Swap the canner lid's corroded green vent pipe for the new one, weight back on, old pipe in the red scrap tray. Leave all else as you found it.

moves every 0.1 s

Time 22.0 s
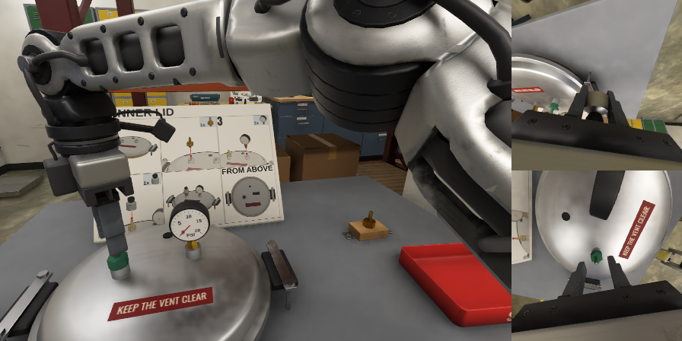C521 R452553321500600500567500426039e519496294 L415555289512587549403500524034e372529204 E485521

R501521501
R501516501
R500508500
hold
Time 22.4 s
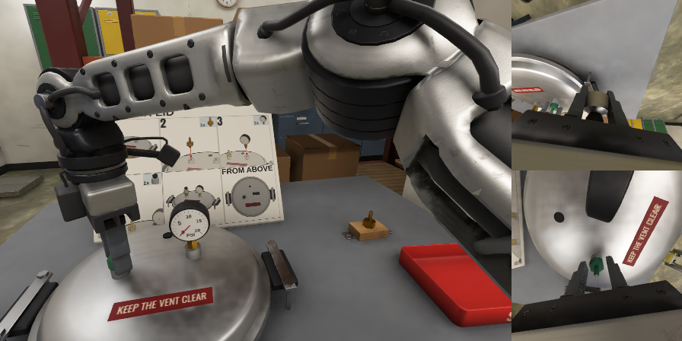C521 R452560322499600500567500425034e520497296 L415555289512587549403500524034e372529204 E485521

hold
R500500499500500500465
hold
hold
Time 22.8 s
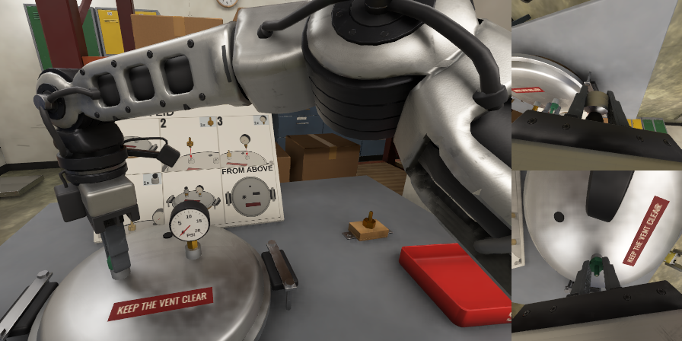C521 R452560322499600500567501425021e520497296 L415555289512587549403500524034e372529204 E485521

hold
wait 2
R500500500500479500500
R500500500500457500500
R500500500500448500500
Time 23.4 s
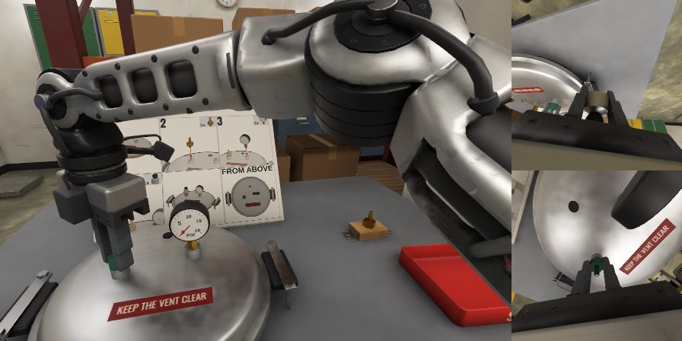C521 R452560322499600500590500457021e520499297 L415555289512587549403500524034e372529204 E485521

R500500500500448500500
R500500500500448500500
R500500499500448500500
R500499499500448500500
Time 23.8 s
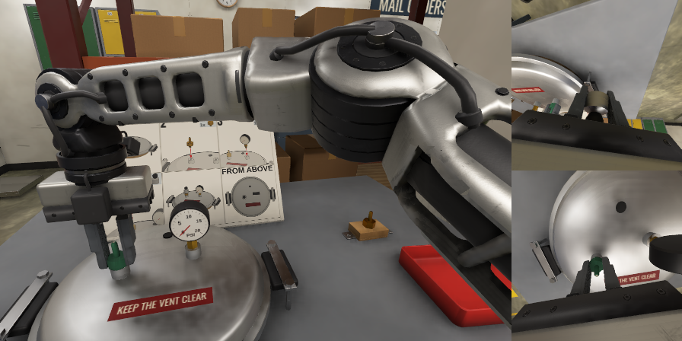C521 R452560322500600500595500532021e521503301 L415555289512587548403500524034e372529204 E485521

R500499499500448500500
R500499500500448501500e502504504
R500499500500448501500
R500499500500448500500
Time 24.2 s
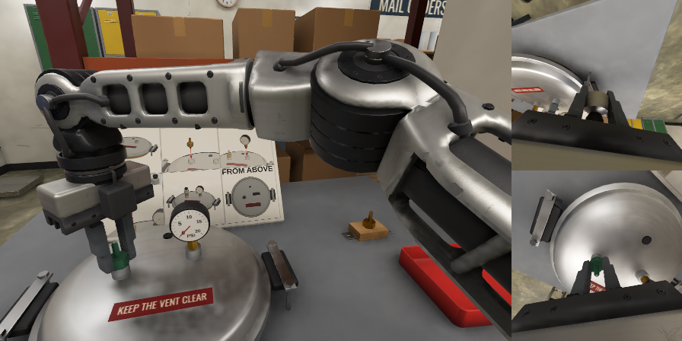C521 R452560322500600499545500589021e522506303 L415555289512587549403500524034e372529204 E485521

R500499500500448500500 L500500500
R501499500500448501500
R501499500500448501500
R501499500500448500500
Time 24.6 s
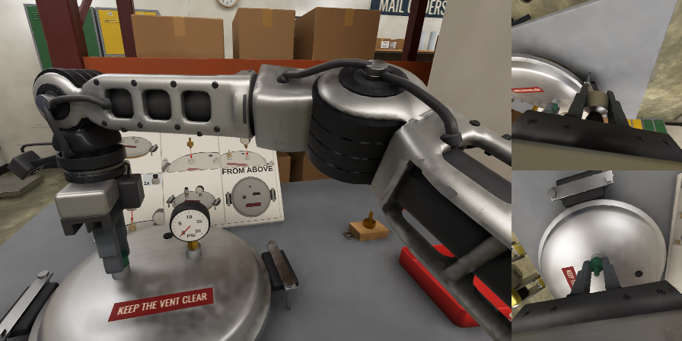C521 R452560322500600500470500595021e522509305 L415555289512587549403500524034e372529204 E485521

R500499500500449500500
R500499500500449500500
R501499500500448500500
R501498500499448500500
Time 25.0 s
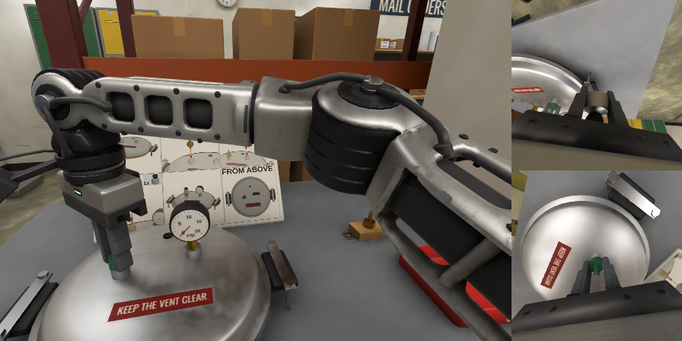C521 R452560322500600500412500547021e522512306 L415555289512587549403500524034e372529204 E485521

R501498500499448500500e500503501
R500498500500448500500
R500498500500448500500
R500498500499448500500
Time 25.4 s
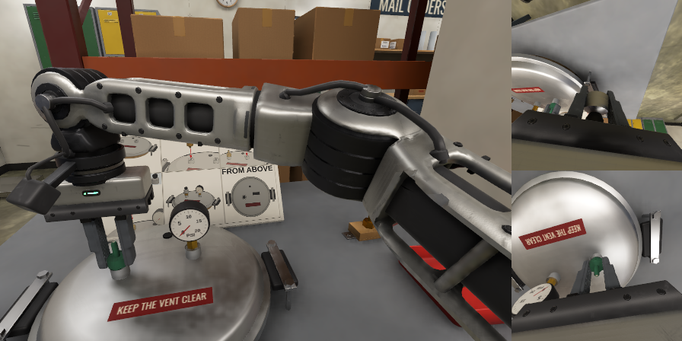C521 R452560322500600500404500472021e522514307 L415555289512587548403500524034e372529204 E485521

R500498500500448500500
R500498500500448500500
R500498500500452500500
R500498500500470500500
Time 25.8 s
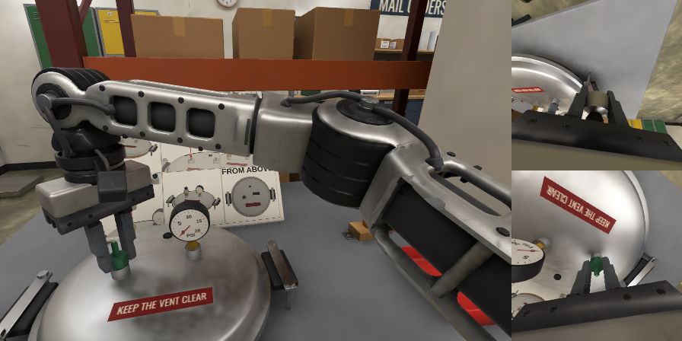C521 R452560322500600500445500416021e522516308 L415555289512587549403500524034e372529204 E485521

R500498500500489500500
R500498500500498500500
hold
R500498500500500500513
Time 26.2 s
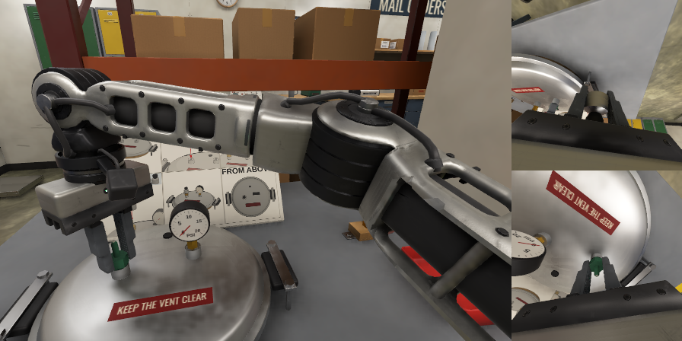C521 R452560322500600500449500414021e522517308 L415555289512587549403500524034e372529204 E485521

hold
hold
hold
R500501499500504500500
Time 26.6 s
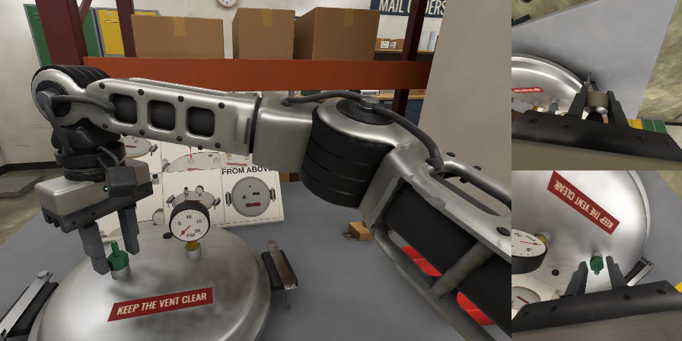C521 R452560322500600500448500414034e522516308 L415555289512587549403500524034e372529204 E485521

R500501499500522500500
R500501500500542500500
R500501500500552500500e500493497
R500500500500554500500
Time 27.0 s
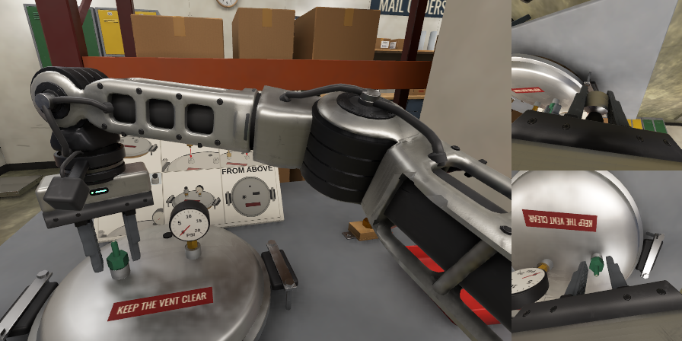C521 R452560322500600501408501460034e522515307 L415555289512587548403500524034e372529204 E485521

R501500500500554500500
R500500500500554500500
R500500500500555500500
R500501500500555500500
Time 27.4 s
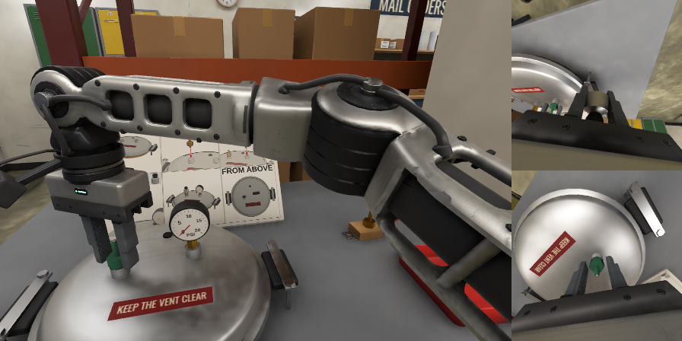C521 R452560321501600500408501539034e522512306 L415555289512587549403500524034e372529204 E485521

R500501500500554500500
R500500500500554500500e501491496
R500499500500554501500
R500499500500554500500
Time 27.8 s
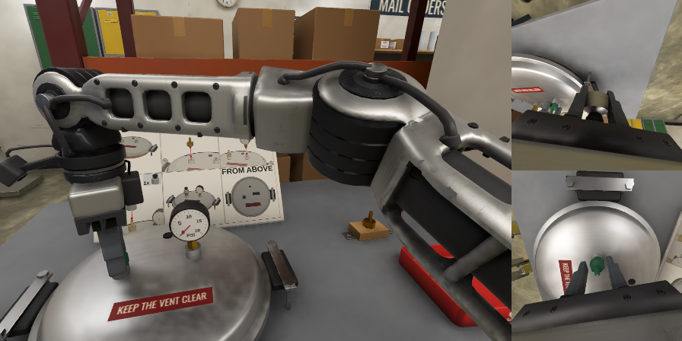C521 R452560322500600500464500593034e522509305 L415555289512587549403500524034e372529204 E485521

R500500500500554500500
R500500500500554500500
R500500500500554500500
R500500500500554500500
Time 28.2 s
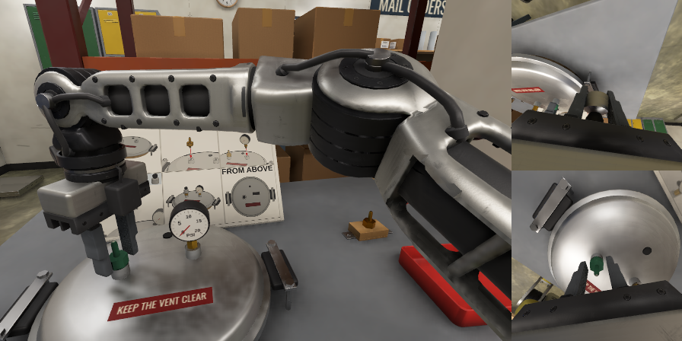C521 R452560322500600500542500591034e522507304 L415555289512587549403500524034e372529204 E485521

R500500500500554500500e499490494
R500500500500554500500
R500500500500554500500
R500500500500554500500
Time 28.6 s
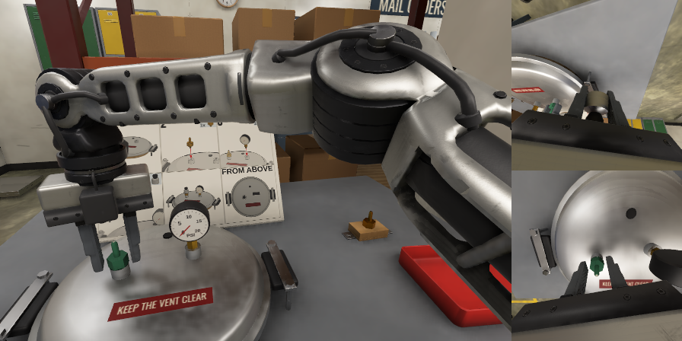C521 R452560322500600500595501532034e522503301 L415555289512587549403500524034e372529204 E485521

R500500500500554500500
R500499500500554500500
R500500500500554500500
R500500500500554500500e495490489
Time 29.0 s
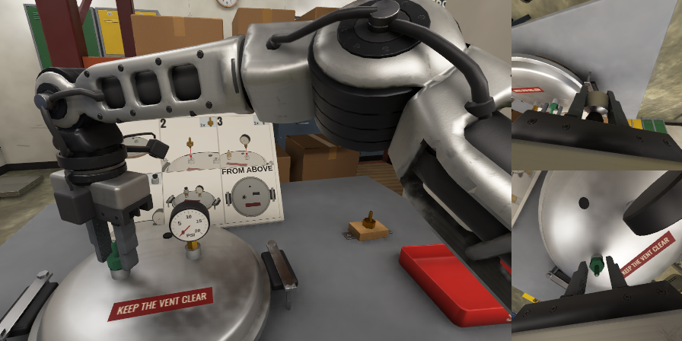C521 R452560322499600500589501454034e521500299 L415555289512587548403500524034e372529204 E485521

R500500499500554500500
R500499500500551500500e498496496
R501500500499532500500
hold
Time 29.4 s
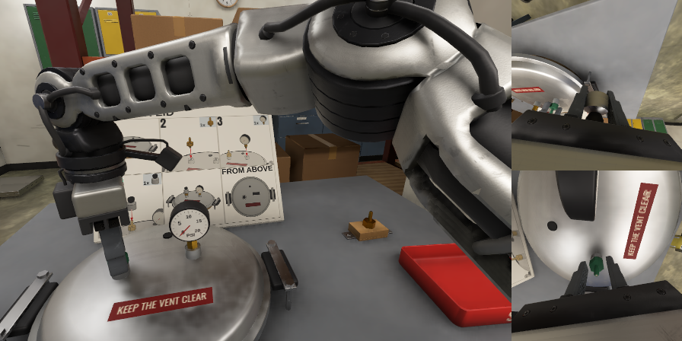C521 R452560322499600500549500413034e520498296 L415555289512587549403500524034e372529204 E485521

R500500500
R500500500500500499466
R500500500
hold
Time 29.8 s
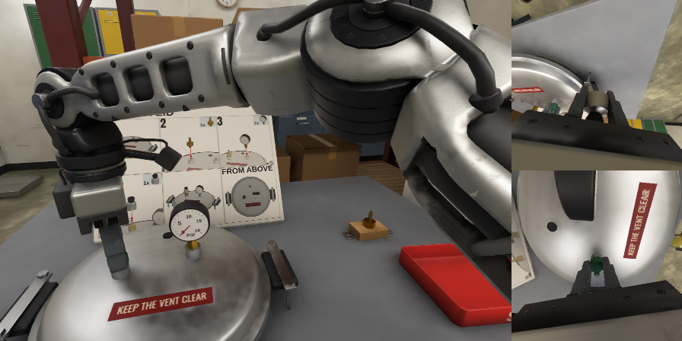C521 R452560322500600500549500413021e520498296 L415555289512587549403500524034e372529204 E485521

hold
R500500500500496500500
R500500500500478500500
R500500500500459500500
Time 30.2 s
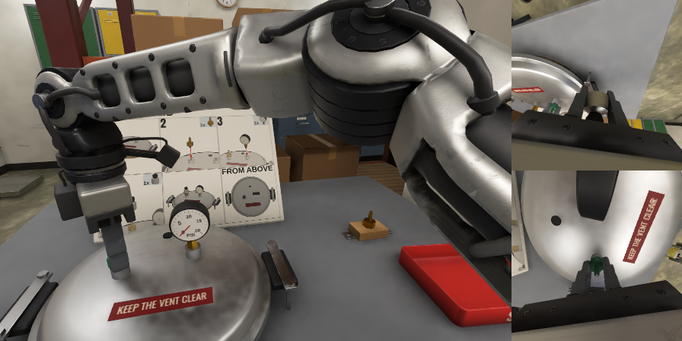C521 R452560322500600500567500425021e520498297 L415555289512587549403500524034e372529204 E485521

R500500500500450500500
R500500499500448500500
R500500499500448501500
R500499499500448501500
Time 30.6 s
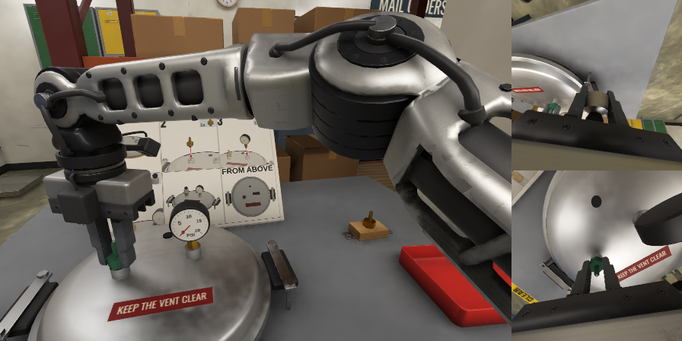C521 R452560322500600500600500493021e521502300 L415555289512587549403500524034e372529204 E485521

R500499499500448500500
R500499499500448500500
R500499499500447501500
R500499499500447501500
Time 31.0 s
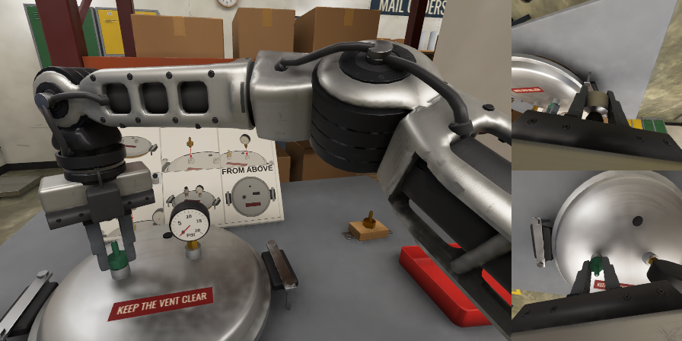C521 R452560322500600500576500565021e522506303 L415555289512587548403500524034e372529204 E485521

R500499499500448500500
R500499499500448500500
R500499499499448500500
R501499499499448500500e501504502
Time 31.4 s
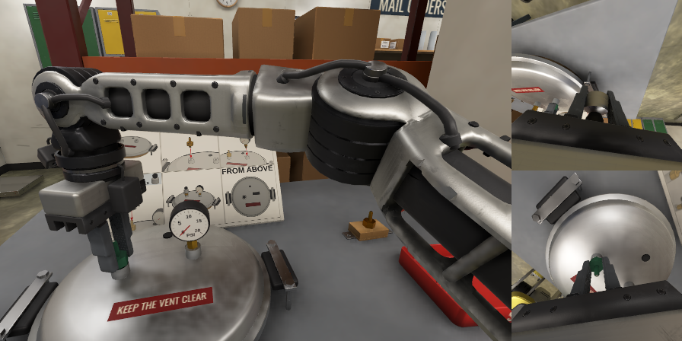C521 R452560322500600500509500600021e522509305 L415555289512587549403500524034e372529204 E485521

R501499499500448500500
R501499499499447500500
R501499500499447500500
R501499500500448500500
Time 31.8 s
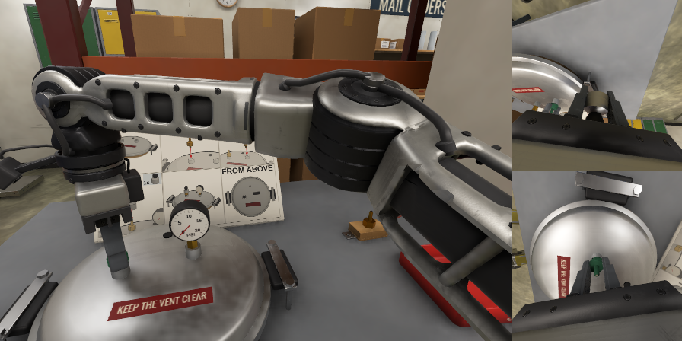C521 R452560322500600500436500577021e523511306 L415555289512587549403500524034e372529204 E485521

R501499500500448500500
R501498500499448500500
R500498500499448500500
R500498500500448500500
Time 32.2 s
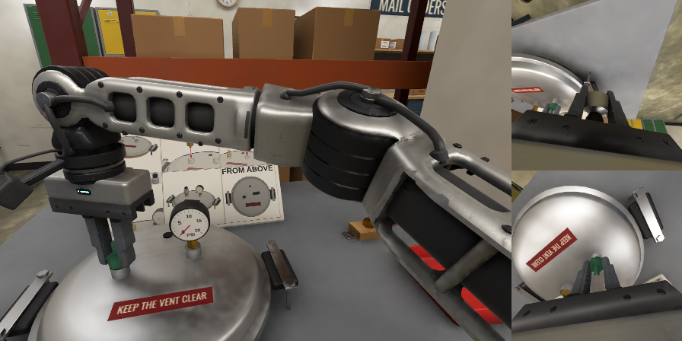C521 R452560322500600500401500510021e522514307 L415555289512587549403500524034e372529204 E485521

R500498500500448500500
R501498500500448500500
R500498500500448500500
R500498500500447500500e499500500
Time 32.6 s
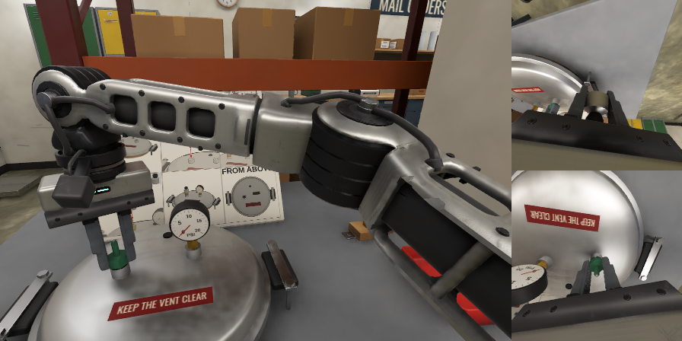C521 R452560322500600500422500438021e522517308 L415555289512587549403500524034e372529204 E485521

R500498500500447500500
R500498500500451500500
R500498500500470500500
R500498500500489500500
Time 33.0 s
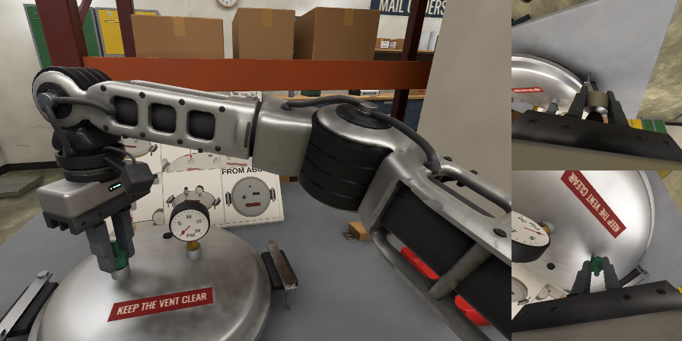C521 R452560322500600500467500406021e522517308 L415555289512587549403500524034e372529204 E485521

hold
hold
R500498500500500500513
hold
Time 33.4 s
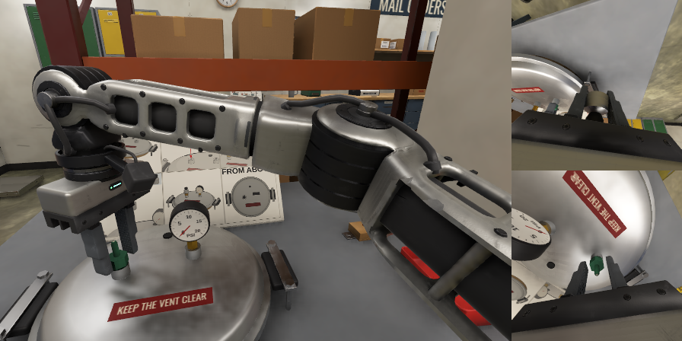C521 R452559322500600500468500405034e522517308 L415555289512587549403500524034e372529204 E485521

hold
hold
R500501500500504500500
R500501500500523500500
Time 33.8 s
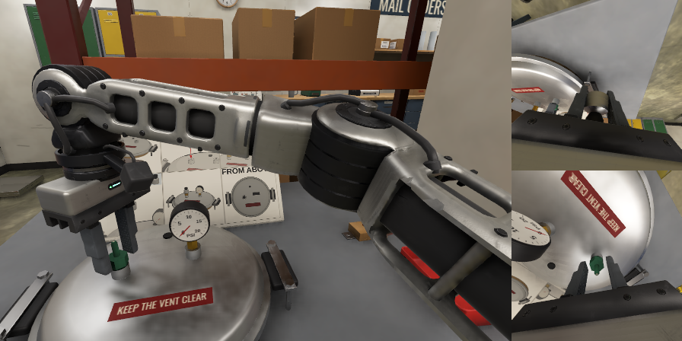C521 R452560322500600500462500408034e522517308 L415555289512587549403500524034e372529204 E485521

R500501500500542500500
R501500500500552500500
R501500499500554499500
R500501500500554500500
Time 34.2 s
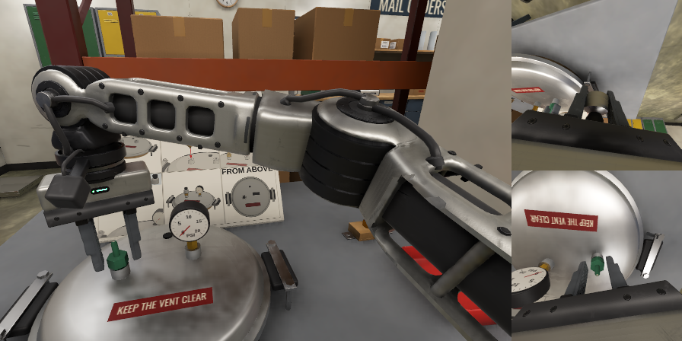C521 R452560321501600500409501459034e522516308 L415555289512587549403500524034e372529204 E485521

R499501500500554500500
R500500500500554500500
R500500499500554500500e501492497
R500500500500554500500
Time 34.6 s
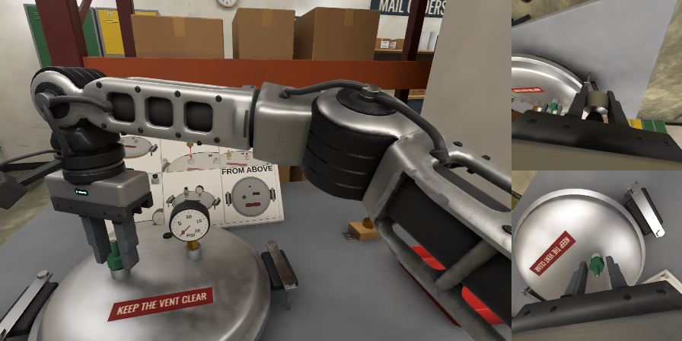C521 R452560321501600500407501538034e522514307 L415555289512587549403500524034e372529204 E485521

R500500500500554500500
R500500500500554500500
R500500500500554500500
R500500500500555500500
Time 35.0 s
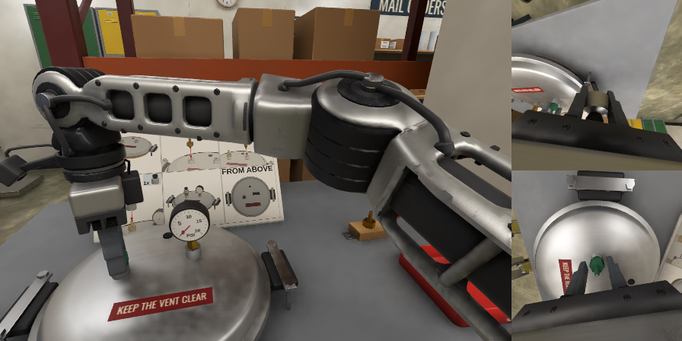C521 R452560322500600500463501593034e522511306 L415555289512587549403500524034e372529204 E485521

R500500500500555500500
R500500500500554500500e501491496
R500500500500554500500
R500499500500554500500
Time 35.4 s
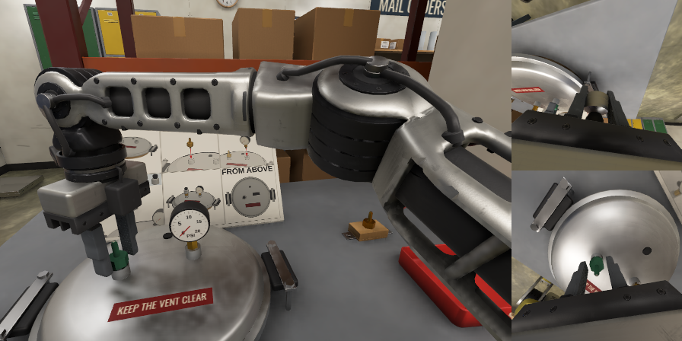C521 R452560322500600499542501591034e522508305 L415555289512587549403500524034e372529204 E485521

R500500500500554500500
R500500500500554500500
R500500500500554500500
R500500500500554500500
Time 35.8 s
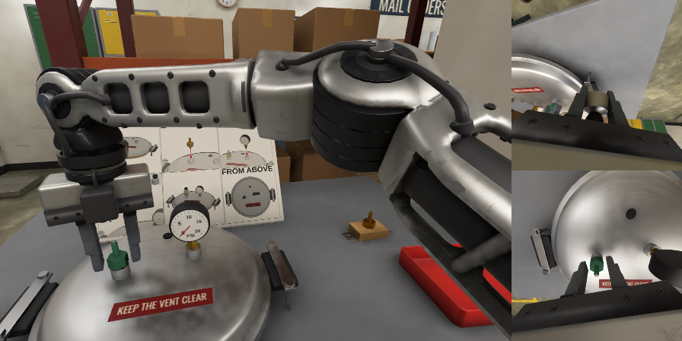C521 R452560322499600500594501533034e522505303 L415555289512587549403500524034e372529204 E485521

R500500500500554500500e498490492
R500500500500554500500
R500499500500554499500
R500500500500554499500
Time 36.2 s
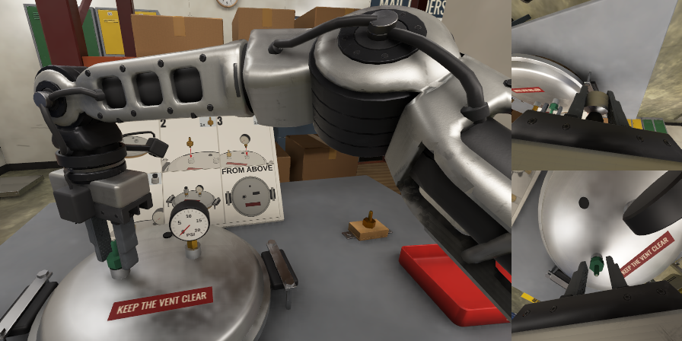C521 R452560322500600500589500455034e521501300 L415555289512587548403500524034e372529204 E485521

R500500500500550500500
R500500500500532500500
R500500500500512500500
hold
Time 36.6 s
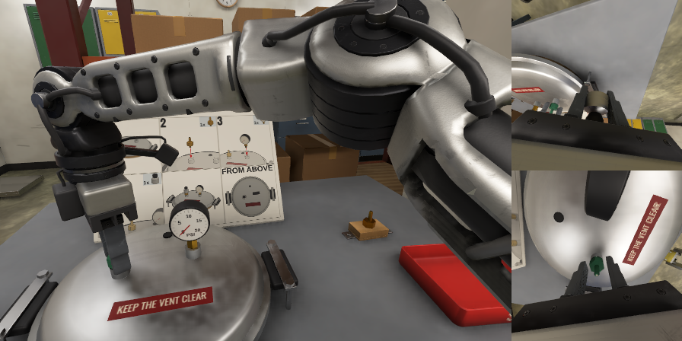C521 R452560322500600500565500424034e520499298 L415555289512587549403500524034e372529204 E485521

R501499500500500500466
hold
hold
hold
R500500500500496500500
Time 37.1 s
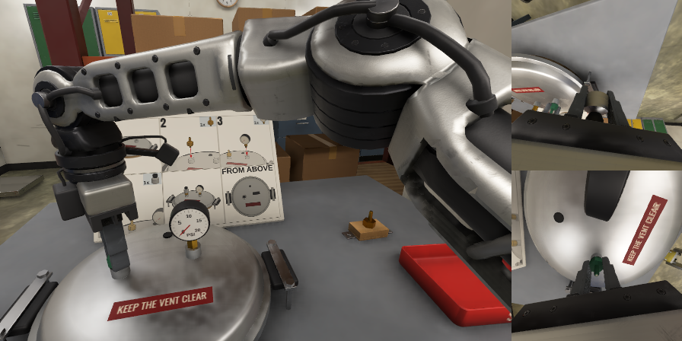C521 R452560322500600500565500424021e521499298 L415555289512587549403500524034e372529204 E485521

R500500500500477500500
R500500500500457500500
R500499500500448500500
R500499500500446500500
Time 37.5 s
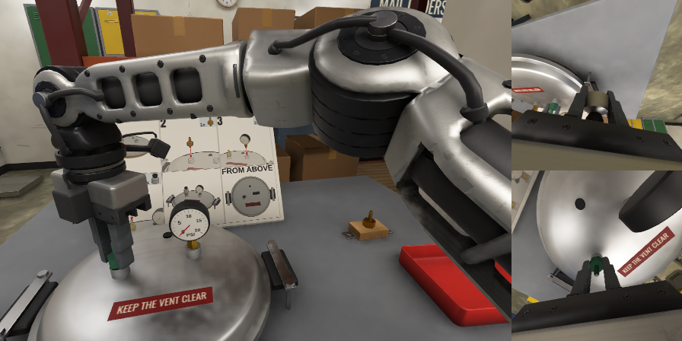C521 R452560322500600500594500467021e521502300 L415555289512587549403500524034e372529204 E485521

R500499500500446500500
R500499500500446500500e502505504
R500499500500446500500
R500499500500446500500
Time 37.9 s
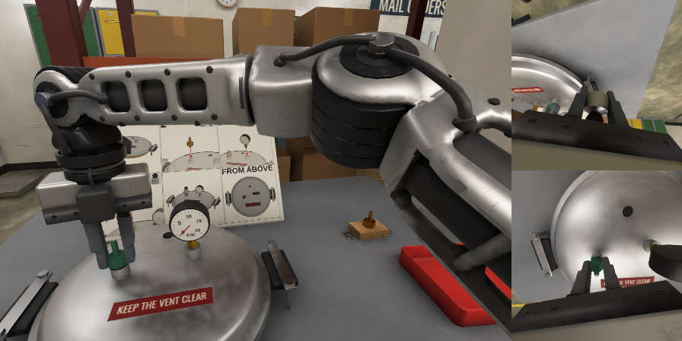C521 R452560322500600500589500545021e522505303 L415555289512587549403500524034e372529204 E485521

R500499500500446500500
R500499500500446500500
R500499500500446500500
R500499500500446500500
